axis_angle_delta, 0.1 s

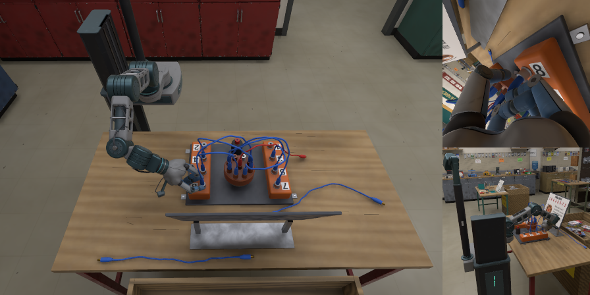R 317 -618 110, 78 0 -63, -10 99 -12, 29, tips 0 -27 158, -15 0 129, 0 20 157, 23 0 97. Base. Camera 399 -1142 990, 0 62 -78, 100 0 0

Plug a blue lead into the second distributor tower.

position: -0.4 0.1 0.1; gripper: 2.8; thumb: 0.0 0.1 0.0; index: -0.2 0.0 -0.2; middle: 0.0 -0.1 0.0; ring: 0.1 0.0 0.2
base: 0.0 0.0 0.0
